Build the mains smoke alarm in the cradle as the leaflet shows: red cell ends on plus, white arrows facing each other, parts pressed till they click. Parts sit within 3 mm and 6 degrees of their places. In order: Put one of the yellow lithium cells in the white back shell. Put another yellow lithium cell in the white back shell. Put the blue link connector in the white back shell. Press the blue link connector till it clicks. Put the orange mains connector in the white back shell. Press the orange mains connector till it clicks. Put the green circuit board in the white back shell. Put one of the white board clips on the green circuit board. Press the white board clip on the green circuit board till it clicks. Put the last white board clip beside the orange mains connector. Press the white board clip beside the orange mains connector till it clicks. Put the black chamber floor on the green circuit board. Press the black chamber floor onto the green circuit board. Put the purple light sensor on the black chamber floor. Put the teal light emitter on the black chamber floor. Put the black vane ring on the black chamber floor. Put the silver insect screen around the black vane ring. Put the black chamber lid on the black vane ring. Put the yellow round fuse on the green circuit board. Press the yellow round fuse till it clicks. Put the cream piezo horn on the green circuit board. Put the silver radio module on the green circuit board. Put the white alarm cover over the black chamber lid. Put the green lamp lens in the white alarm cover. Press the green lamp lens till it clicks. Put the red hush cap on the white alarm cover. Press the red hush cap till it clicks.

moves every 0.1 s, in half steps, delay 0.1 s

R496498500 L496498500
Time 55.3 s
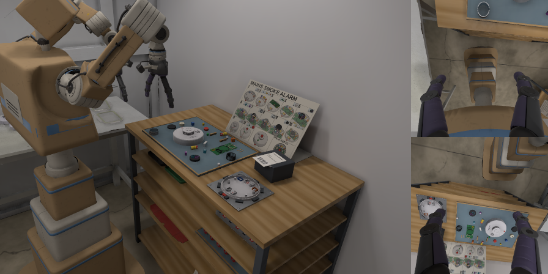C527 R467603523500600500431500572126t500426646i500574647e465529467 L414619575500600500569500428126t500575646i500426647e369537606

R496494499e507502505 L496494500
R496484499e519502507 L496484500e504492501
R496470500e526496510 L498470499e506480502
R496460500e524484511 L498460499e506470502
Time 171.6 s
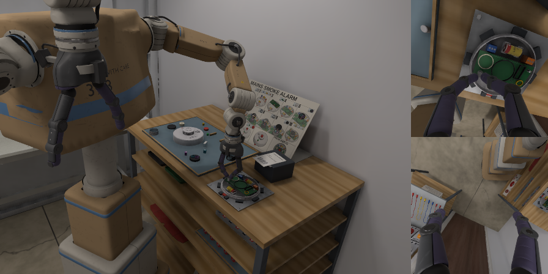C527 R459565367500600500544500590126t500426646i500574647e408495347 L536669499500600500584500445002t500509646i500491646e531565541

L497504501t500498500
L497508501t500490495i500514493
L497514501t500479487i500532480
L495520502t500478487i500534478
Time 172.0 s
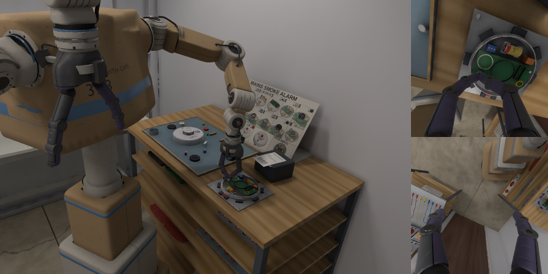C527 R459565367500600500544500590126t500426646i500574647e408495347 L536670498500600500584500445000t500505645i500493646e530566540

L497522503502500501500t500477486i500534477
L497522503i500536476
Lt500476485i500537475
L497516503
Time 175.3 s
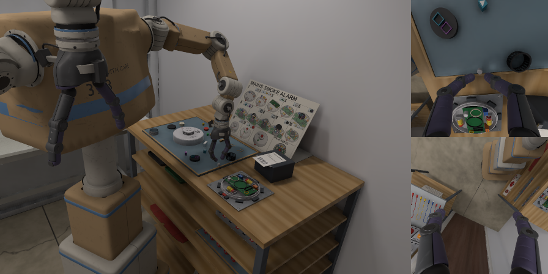C527 R459565367500600500545500590126t500426646i500574647e408496347 L528669531500600500583500556017t500517646i500484647e517562569

hold
hold
hold
L496512499
L496524499
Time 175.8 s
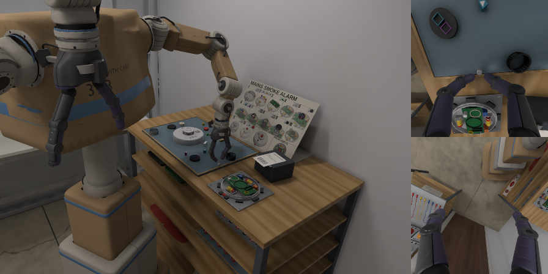C527 R459565367500600500544500590126t500426646i500574647e408495347 L528671531500600500583500556017t500517646i500484647e517562569

L496526499
L498520499
L498510499
hold
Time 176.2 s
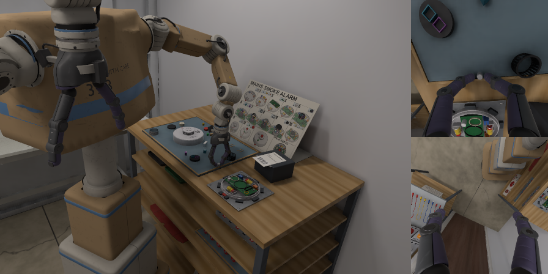C527 R459565367500600500544500590126t500426646i500574647e408496347 L528675531500600500583500556017t500517646i500484647e518565567

hold
Lt500495500i500505500
hold
Lt500495500i500505500
Lt500499500i500501500
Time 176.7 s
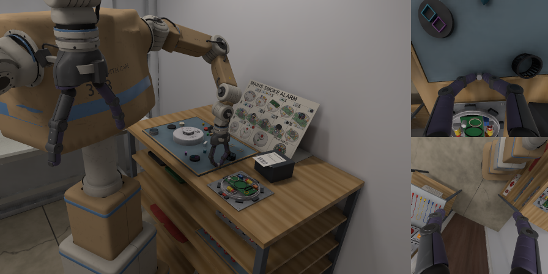C527 R459565367500600500544500590126t500426646i500574647e408495347 L528675531500600500583500556010t500513646i500487647e518565567

Lt500496498i500506497
Lt500493497i500511495
Lt500491496i500513494
hold
hold
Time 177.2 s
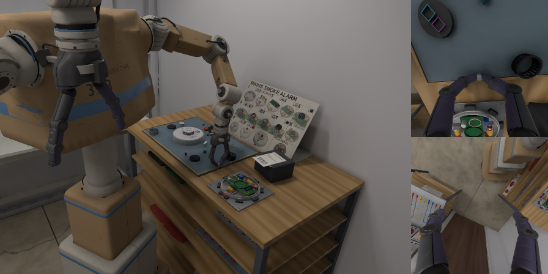C527 R459565367500600500544500590126t500426646i500574647e408496347 L528675531500600500583500556007t500512646i500488646e518565567

L498468499
L500442496
L514442473502504501500
L534456444502508501500
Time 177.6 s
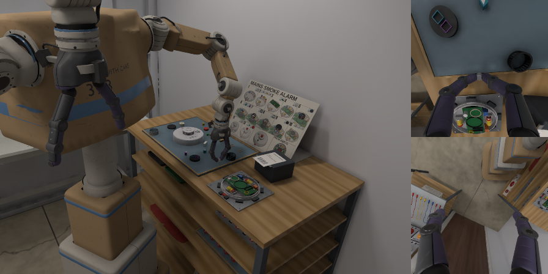C527 R459565367500600500544500590126t500426646i500574647e408495347 L528668530500600500583500556007t500512646i500488646e517562569

L553474415502512501500
L565484396500514500500
L568490387500514500500e550508384
L568496389501512498500e542506377
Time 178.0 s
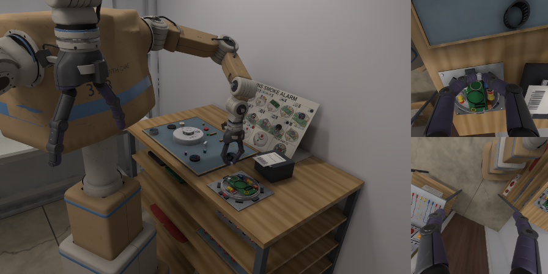C527 R459565367500600500544500590126t500426646i500574647e408495347 L543663508499600500588501547007t500512646i500488646e528563549

L567500391501514498500
L563506396501514498500
L545518421501510498500
L527528452499506497500
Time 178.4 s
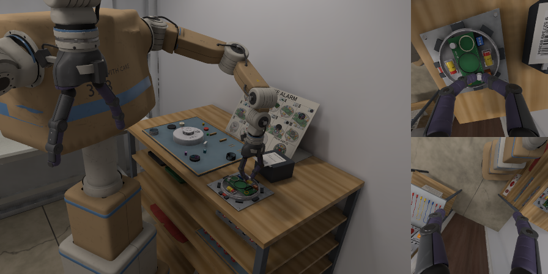C527 R459565367500600500544500590126t500426646i500574647e408496347 L556666486499600501592500539007t500512646i500488646e532566524

L511520483499504497500
L503506499
hold
hold
